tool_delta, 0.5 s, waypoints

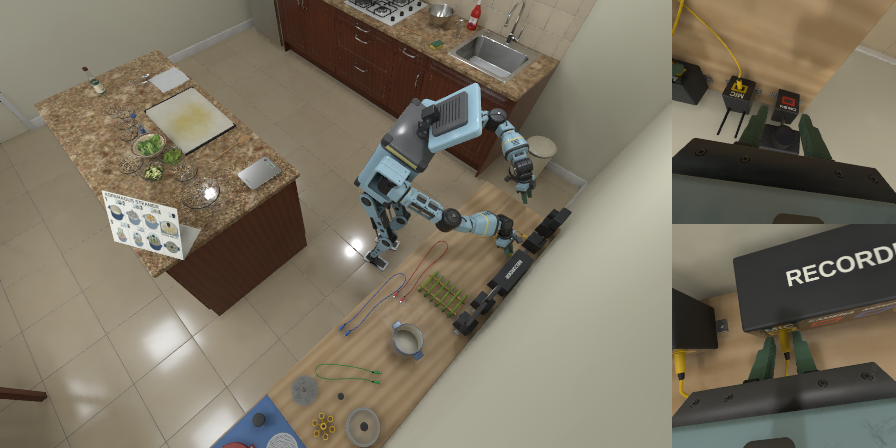R 893 1596 781, 38 83 -41, -73 0 -68, 25. L 1008 1467 1045, 39 85 -36, 68 0 74, 44. Base. Camera 1643, -2 85 52, 100 2 0

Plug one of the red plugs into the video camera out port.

R506500425500502500511 L530446488482521463500 B500500500
